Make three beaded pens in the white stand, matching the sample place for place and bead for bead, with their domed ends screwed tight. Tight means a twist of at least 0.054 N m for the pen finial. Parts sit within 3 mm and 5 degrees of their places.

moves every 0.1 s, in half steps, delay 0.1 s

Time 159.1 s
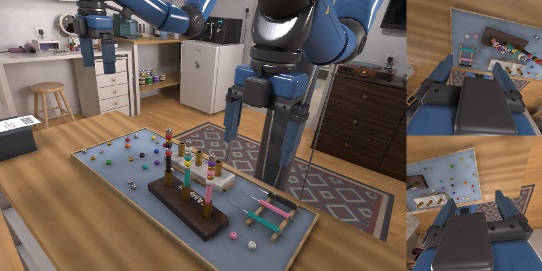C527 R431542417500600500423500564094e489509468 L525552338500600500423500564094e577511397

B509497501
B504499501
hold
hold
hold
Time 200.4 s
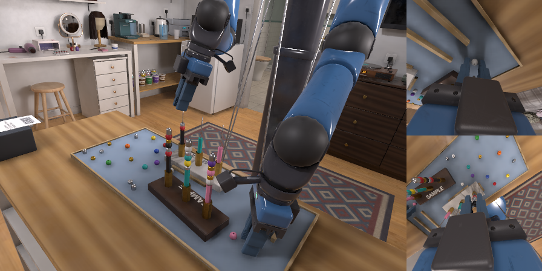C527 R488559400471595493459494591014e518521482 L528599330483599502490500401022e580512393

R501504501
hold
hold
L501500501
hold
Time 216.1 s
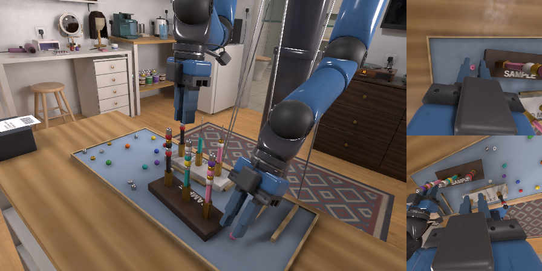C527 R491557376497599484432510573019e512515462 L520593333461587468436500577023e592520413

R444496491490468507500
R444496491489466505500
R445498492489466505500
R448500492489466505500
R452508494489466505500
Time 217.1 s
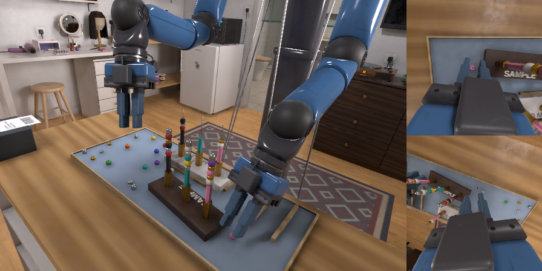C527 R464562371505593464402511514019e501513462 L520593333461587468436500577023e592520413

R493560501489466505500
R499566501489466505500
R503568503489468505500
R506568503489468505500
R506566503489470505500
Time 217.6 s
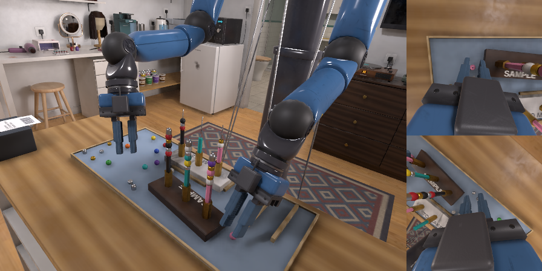C527 R462579370514589457402506481019e498513462 L520593333461587468436500577023e592520413

R504558504490474504500
R504542504493480504500
R503524503496488504500
R500510503
hold
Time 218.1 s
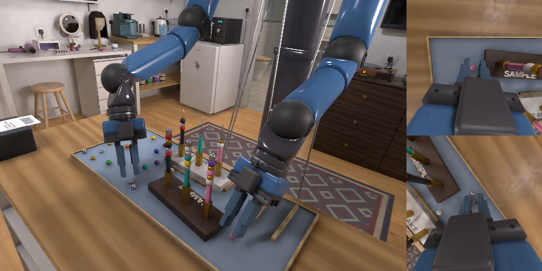C527 R462593370520587454409500460019e494510458 L520593333461587468436500577023e592520413

R503498503500500500500
hold
R503498503
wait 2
R503508503
R504518501
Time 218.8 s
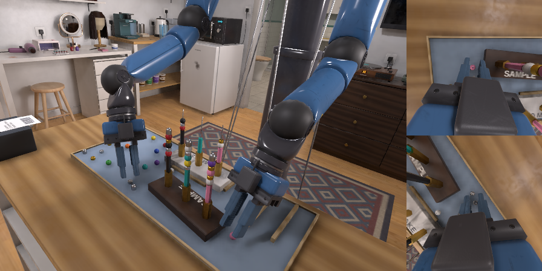C527 R462593371520587454409500459019e493509458 L520593333461587468436500577023e592520413

R503520500
R501516501
R501510504
hold
hold
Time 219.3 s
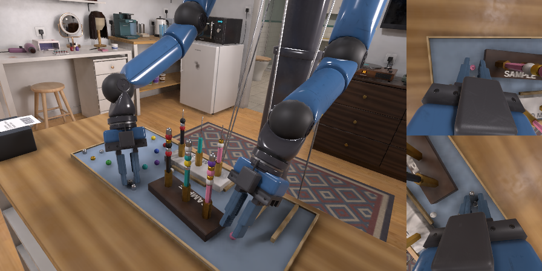C527 R462598370520587454409500459019e491507455 L520593333461587468436500577023e592520413

R503496503500500500490
hold
hold
hold
hold
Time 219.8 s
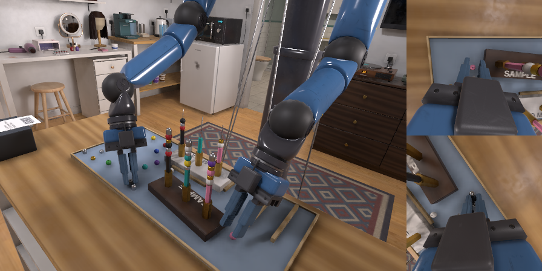C527 R462598370520587454409500459011e491507455 L520593333461587468436500577023e592520413

hold
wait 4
R504496504
hold
R501496504
hold
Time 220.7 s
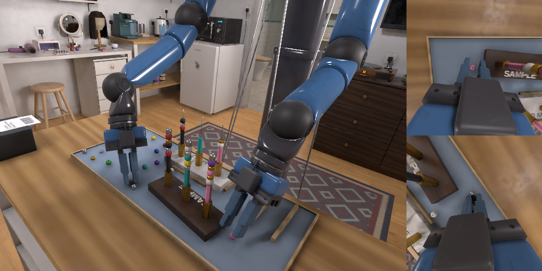C527 R463598371520587454409500459011e492507455 L520593333461587468436500577023e592520413

hold
R504486501500504500500
R507474504500510500500
R520464512500518500500
R535456516500526500500
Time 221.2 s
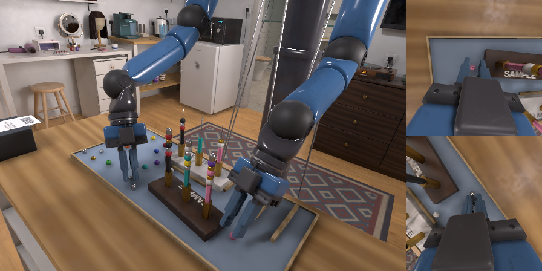C527 R463595371519587454407500463011e494510458 L519593333461587469436500577023e592520413

R545450521500530500500
R551446523499532501500
R553446523497534500500
R552446525499536499500
R552446525500536500500
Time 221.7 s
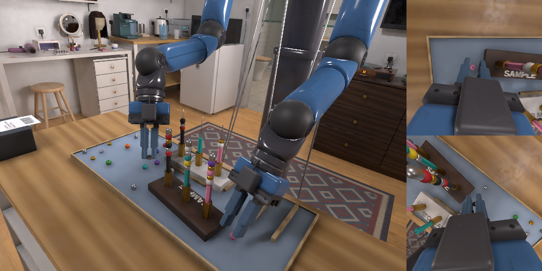C527 R474581376504587450400499490011e510520476 L520593333461587468436499577023e592520413

R553446523500534500500
R555446525499534499500
R552446525499534499500
R552446525500534500500
R552446525500534500500
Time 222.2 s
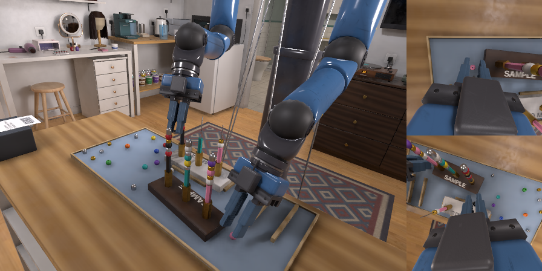C527 R488566383488586451403500524011e518522489 L520593333461587468436500577023e592520413

R551452523501532499500
R545456521501530499500
R534468518500524500500
R522480512500516500500
R513496507500514500500
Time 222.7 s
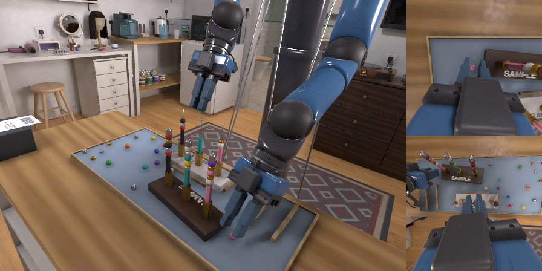C527 R501553389474586457414500551011e520522492 L520593333461587468436500577023e592520413

R506510503500512500500
R501516501500508500500
R501516501
R501510501
hold
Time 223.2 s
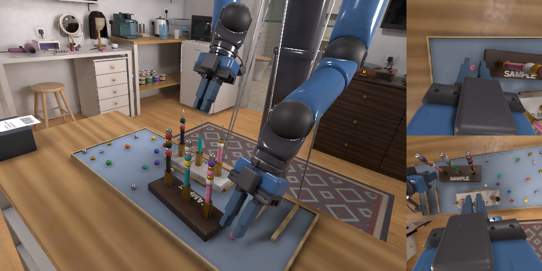C527 R502555389470586459419500559011e520522492 L520593333461587468436500577023e592520413

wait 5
R501502501
hold
hold
hold
R503504500 L500510503
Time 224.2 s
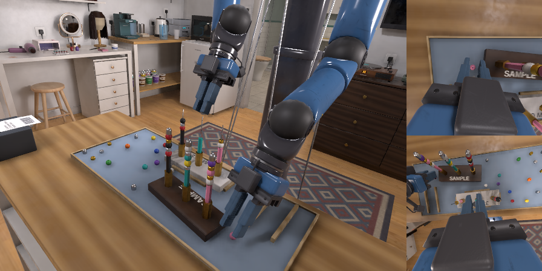C527 R502556389470586459419500559011e520522492 L520593333461587468436500577023e592520413

R503508500 L499520501
R501508499 L500522500
R499508499 L501518501499500499489
R499508499 L501510501
R501508501
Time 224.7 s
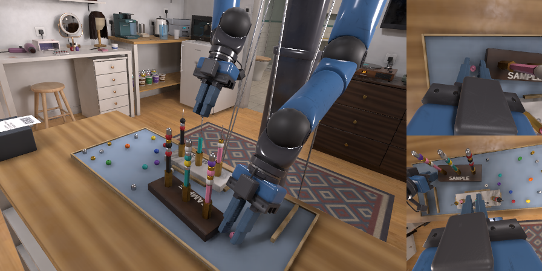C527 R502558389470586459419500559011e520522492 L519598333461587468436500577023e590520412

hold
hold
hold
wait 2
R501508501
R501518501
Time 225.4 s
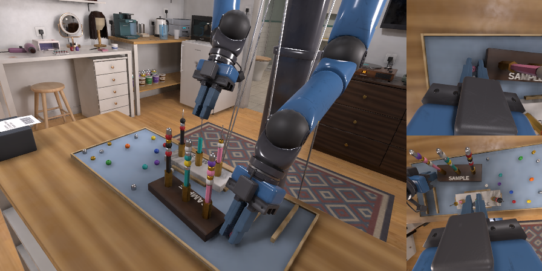C527 R502559389470586459419500559011e520522492 L519598333462587468436500577014e590520411

R500532503
R500544503
R501546501
R501540501
R503530503
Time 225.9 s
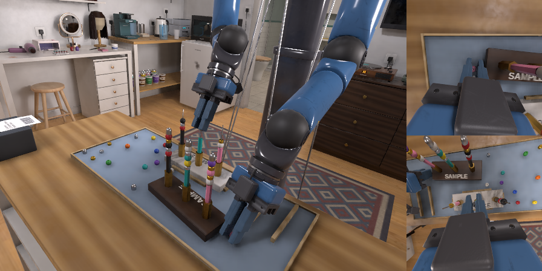C527 R502568389470586459419500559011e520522493 L519598333462587468436500577014e590520411

R503518503500500500508
hold
R501500501
hold
R501498501500500500503
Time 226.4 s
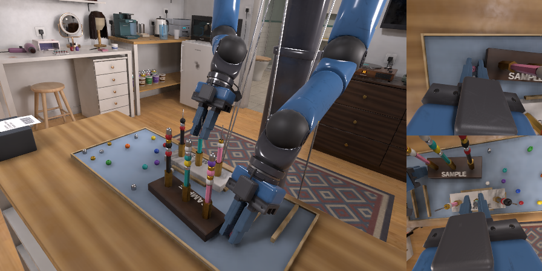C527 R502573389470586459419500559019e520522494 L519598333462587468436500577014e590520411

R501488501
R501474501
R501454501 L503488503500502500500
R501438501 L501474504
R501430501501500499500 L498454513500502500500
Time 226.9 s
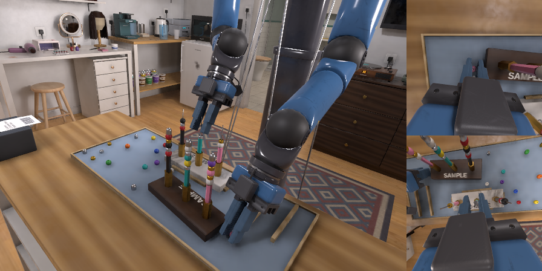C527 R502567389470587459419500559022e520522493 L519597333462587468437500578014e591520412

R500430503503502497500 L497436525500504500500
R499440504504504496500 L494430548499506501500
R494454508507504496500 L492432566500506500500
R483480522506504497500 L490436576500506500500
R470504535504504496500 L489436578
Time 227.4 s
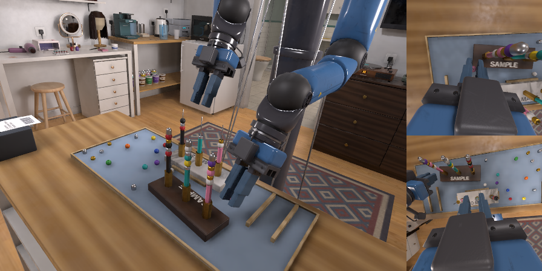C527 R501550390472589463420500560022e520522489 L518581343460587470440500580014e596522420

R454524550504504496500 L489438580500504500500
R444536563504504496500 L489438580501506501500
R439540570506504497500 L489440580501506501500
R437540570504504499500 L489442578500506500500
R438542568503504497500 L490446568500506500500
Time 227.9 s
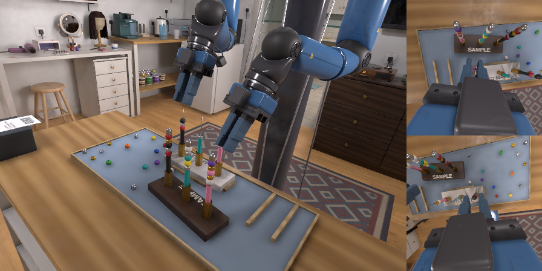C527 R488557404475591468422501563022e521522499 L515563365458586472444500583014e605522428

R439544570504504496500 L492454558
R439546570506504497500 L495468544500504500500
R441548566506504497500 L497482531
R451554556506504497500 L497500517
R461562543506504497500 L500512506501502501500
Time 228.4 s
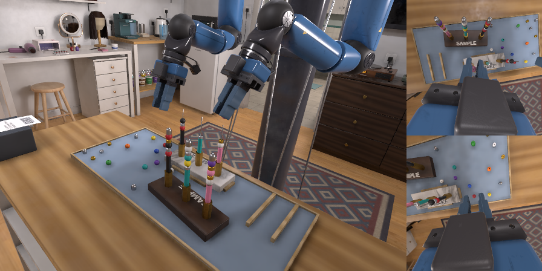C527 R471569422478594473425501566022e527522507 L513553379458586473447501585014e608522430

R474566531504504499500 L501516501
R483566520504504499500 L501514501
R491564511504502499500 L501508501
R496558507504502499500
R499542504
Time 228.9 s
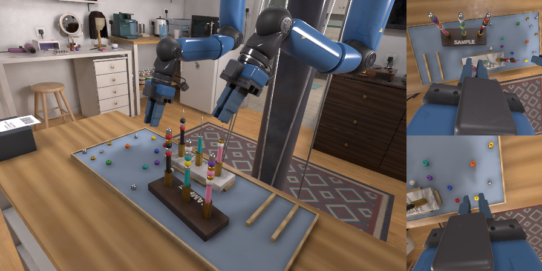C527 R463587430479595477427500568022e528522505 L513556379457586474448500585014e609522430

R501524501
R501510501
R501502501
hold
hold
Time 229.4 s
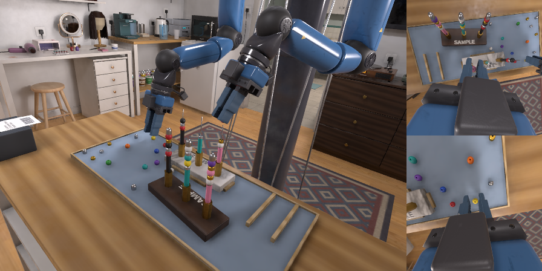C527 R463594430480596479427500568022e527522504 L513556379457586474448500585014e609522430

hold
R501510501 L503504503
R501520501 L503506503
R501524501 L501508501
R501520501500500500489 L500508500
L500508500
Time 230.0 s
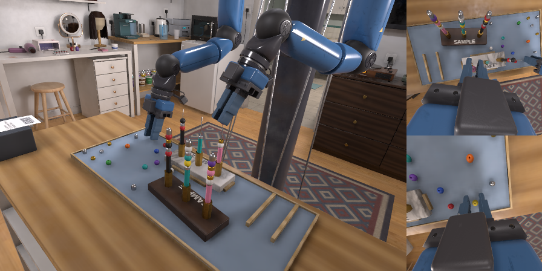C527 R463598430480596479427500568022e526522503 L513557379457586474447500585014e609522430

R501502501 L500508500
hold
hold
hold
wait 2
L501508501
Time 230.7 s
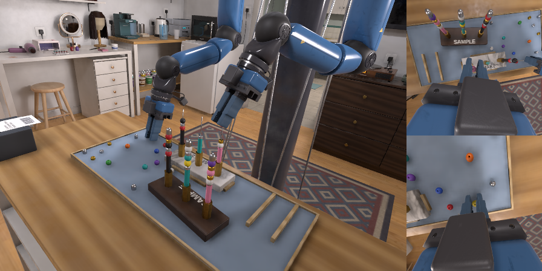C527 R463599430480596479427500568013e526522503 L513559379457586474447500585014e609522430

L501518501
L503530503
L503536503
L503530503
L503520503500500500508
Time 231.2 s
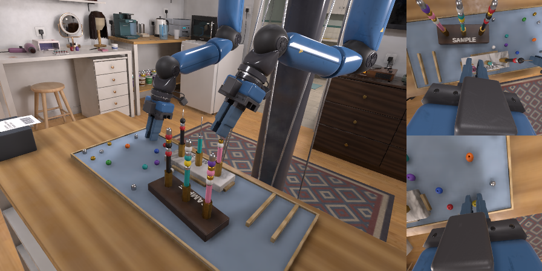C527 R463599430480596479427500568013e526522503 L513565379457586474447500585014e610522431

hold
L501502501
hold
R501498501 L501498501
R501488501 L501488501
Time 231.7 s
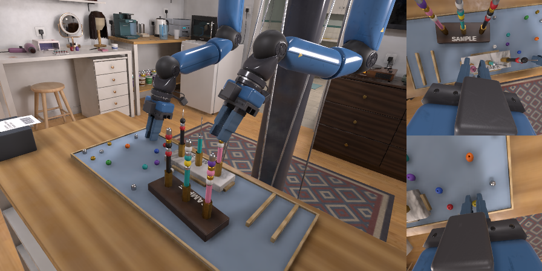C527 R463599430480596479427500568013e526522503 L513567379457586474447500585022e610522431

R500472500 L501476501
R500446500 L501462501
R501424501 L506452503
R504408499 L520460503
R509400494 L537478501
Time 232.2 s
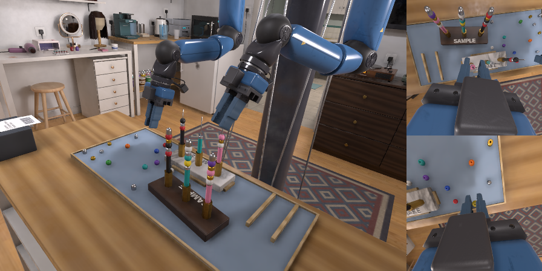C527 R463585430480596479427500568013e527522504 L514558379457586474448500585022e610522431

R522404479 L554496501
R536414462 L564510502
R552434447 L554530501
R562454435 L537550501
R569468428 L518572502
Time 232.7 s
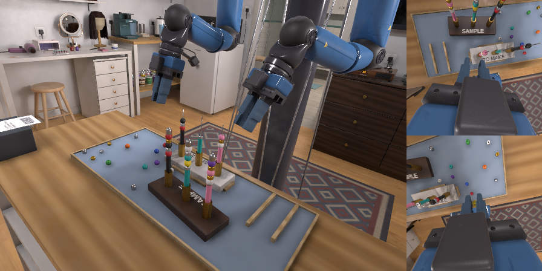C527 R473562420479596479427499568013e524522503 L528561379457586474448500585022e620520438

R569476425 L504582501
R571480423499500499500 L501576501
R572480425 L501560501
R569480430 L501540501
R563482436 L503524503
